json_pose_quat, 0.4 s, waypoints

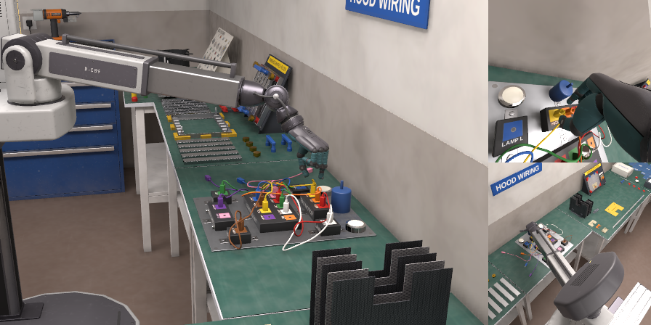R 814 -291 99, -2 -8 -100, 79 -61 3, 12, tips 15 26 122, 15 69 123, 6 37 87, -9 31 78, -18 32 70. Base. Camera 382 -1828 678, 14 93 -33, 99 -15 0
{"arm": {"position": [0.814, -0.291, 0.099], "rotation": [0.029, 0.896, 0.442, -0.027], "gripper": 0.012, "thumb": [0.015, 0.026, 0.122], "index": [0.015, 0.069, 0.123], "middle": [0.006, 0.037, 0.087], "ring": [-0.009, 0.031, 0.078], "little": [-0.018, 0.032, 0.070]}, "base": [0.000, 0.000, 0.000]}

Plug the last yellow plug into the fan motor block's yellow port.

{"arm": {"position": [0.831, -0.277, 0.124], "rotation": [0.074, 0.914, 0.376, 0.131], "ring": [-0.009, 0.031, 0.077], "little": [-0.017, 0.032, 0.070]}}
